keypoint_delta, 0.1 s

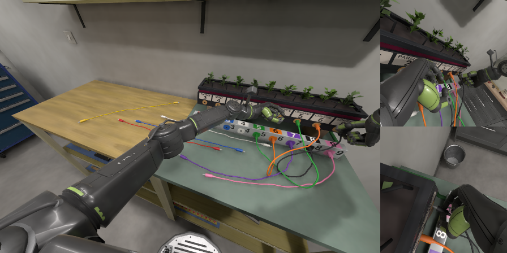R 623 389 374, -31 77 55, 76 55 -34, 2, tips 17 35 106, 18 58 107, 7 45 63, -10 43 56, -22 42 51. L 386 328 406, 82 21 -54, -55 1 -84, 9, tips 18 -30 107, 18 -63 107, 6 -44 74, -10 -40 66, -21 -39 60. Base. Camera 504, 0 68 74, 100 0 0

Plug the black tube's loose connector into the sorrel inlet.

R495500487503502499496497502t501509496i502490494m500500500r500500500l500500500 L500500500498500496503500504t500500500m500501499r500500499l500500499 B500500500
